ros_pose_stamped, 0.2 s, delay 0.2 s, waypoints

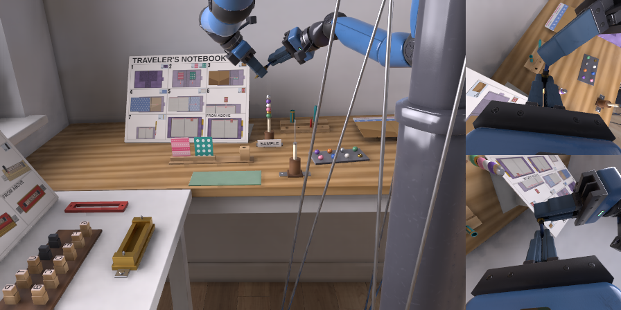R 579 -177 257, 81 35 -46, 15 64 76, 6. L 591 -135 223, -15 -64 -75, -96 27 -4, 10. Base. Camera -484 621 495, 79 -47 -39, -53 -85 -5
right_pose: {position: {x: 0.5793, y: -0.1771, z: 0.2575}, orientation: {x: 0.256, y: 0.815, z: 0.341, w: 0.393}}
right_gripper: {position: 0.0055}
left_pose: {position: {x: 0.5906, y: -0.1349, z: 0.2233}, orientation: {x: 0.561, y: -0.749, z: 0.228, w: 0.268}}
left_gripper: {position: 0.0097}
base: {forward: 0.0000, left: 0.0000, turn_left: 0.000}

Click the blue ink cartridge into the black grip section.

right_pose: {position: {x: 0.5808, y: -0.1709, z: 0.2535}, orientation: {x: 0.254, y: 0.816, z: 0.335, w: 0.396}}
right_gripper: {position: 0.0004}
left_pose: {position: {x: 0.5901, y: -0.1352, z: 0.2239}, orientation: {x: 0.561, y: -0.749, z: 0.229, w: 0.269}}
left_gripper: {position: 0.0000}
base: {forward: 0.0004, left: 0.0000, turn_left: 0.001}
